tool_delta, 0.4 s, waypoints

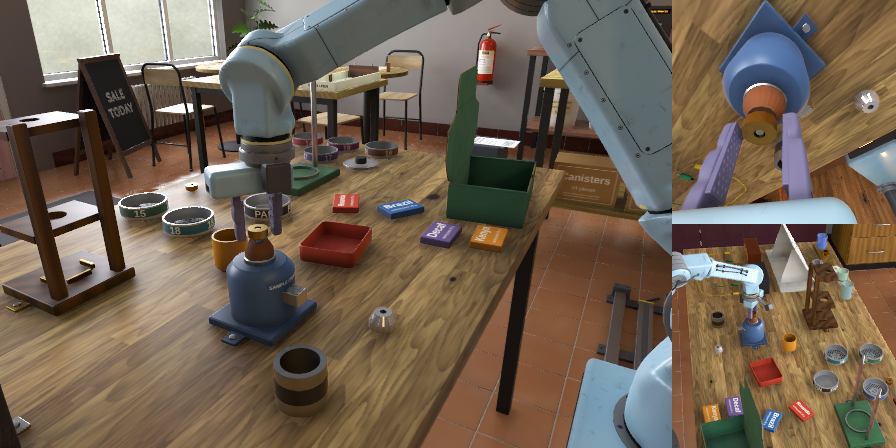R -88 264 623, 0 100 -1, 91 1 42, 36. Camera 401, 0 39 92, 100 1 0

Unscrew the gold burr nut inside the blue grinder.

R487494501500500592500
